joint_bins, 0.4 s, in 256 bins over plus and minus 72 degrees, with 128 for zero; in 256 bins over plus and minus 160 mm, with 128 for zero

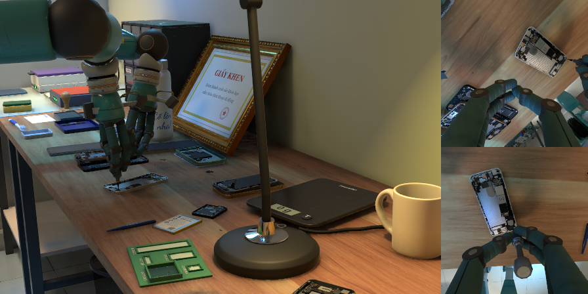R joints 110 53 -83 105 86 -83 163, 501 -106 61, 7 -8 -99, 6 -99 8, 3, tips 0 -10 144, 12 8 146, -12 12 145. L joints 108 27 -70 47 -81 95 -95, 581 20 56, -28 -12 -95, -70 -65 29, 0, tips 0 4 145, 12 -4 146, -12 -5 146. Torso joints 382. Base. Camera 172 -1256 391, 43 87 -25, 90 -45 -2

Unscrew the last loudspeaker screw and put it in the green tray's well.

128 128 128 128 128 128 128 0 128 123 132 128 132 130 128 132 130 128 128 128 128 128 128 128 0 128 128 128 128 128 128 128 128 128 128 128 128 128
